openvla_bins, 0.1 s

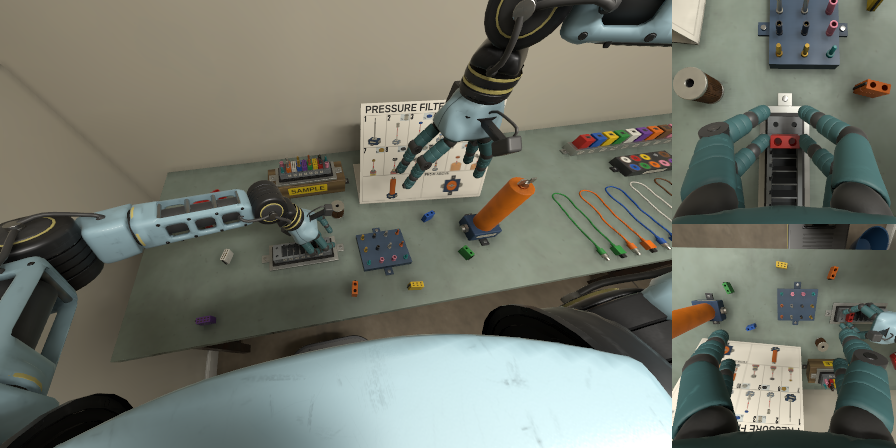R 186 -97 398, 0 53 85, -98 16 -10, 112, tips 19 -66 131, 19 66 131, -19 66 131, -19 -66 131. L -32 42 619, 48 39 79, 17 84 -51, 28, tips 19 22 131, 19 -22 131, -19 -24 131, -19 24 131. Base. Head -11 58. Camera 617, 0 -52 -85

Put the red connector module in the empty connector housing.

128 128 128 128 128 128 255 128 128 128 128 128 128 128 128 128 128 128 128 128 127 127 128 128 128 64 128 128 128 128 128 128 128 129 127 128 126 127 128 128 128 128 128
